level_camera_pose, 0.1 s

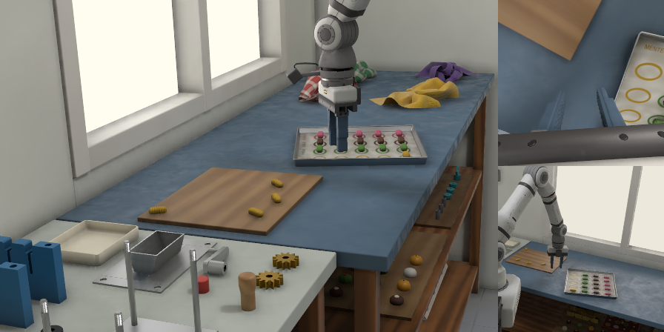R 163 418 1537, 1 100 0, -20 0 98, 41. Base. Camera 490, -1 29 96, 100 5 0
R541604634501600500480500598041 B500500500

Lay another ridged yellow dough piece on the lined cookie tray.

R529604627501600500472500596041
